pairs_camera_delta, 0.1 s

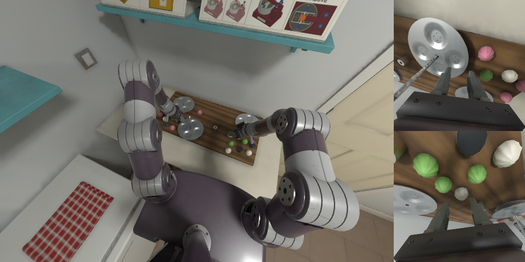R 231 4 818, -28 7 96, -85 45 -28, 50. L -108 -70 843, 30 35 89, -89 -24 39, 40. Base. Head 18 57. Camera 764, 0 -54 -84

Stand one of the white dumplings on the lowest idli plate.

R: position x=-8 y=+5 z=+11 rotation rx=+0.0 ry=-0.3 rz=-0.4 grip=-11 | L: position x=+0 y=+0 z=+0 | base forward=+0 left=+0 turn_left=+0.0
